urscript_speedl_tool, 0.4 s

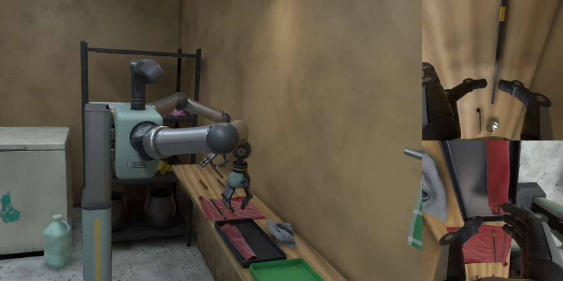R 137 573 1331, 0 100 0, -95 0 -31, 34, tips 0 -27 145, 23 25 147, 0 25 147, -23 25 147. L 79 654 2089, -8 100 -3, 96 8 27, 17, tips 0 18 129, 23 -101 131, 0 -17 131, -23 -101 131. Base. Camera 691, 1 23 97, 100 -6 0

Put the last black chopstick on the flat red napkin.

speedl(in_tool([0.000, 0.000, 0.000, 0.00, 0.00, 0.00]), a=5) # right
rq_move(185) # right
set_thumb([0.000, 0.000, 0.000]) # right
set_index([0.000, 0.000, 0.000]) # right
set_middle([0.000, 0.000, 0.000]) # right
set_ring([0.000, 0.000, 0.000]) # right
speedl(in_tool([0.032, 0.007, 0.019, 0.00, 0.00, 0.00]), a=5) # left
rq_move(220) # left
set_thumb([0.000, 0.000, 0.000]) # left
set_index([0.000, 0.000, 0.000]) # left
set_middle([0.000, 0.000, 0.000]) # left
set_ring([0.000, 0.000, 0.000]) # left
set_base([0.000, 0.000, 0.000])
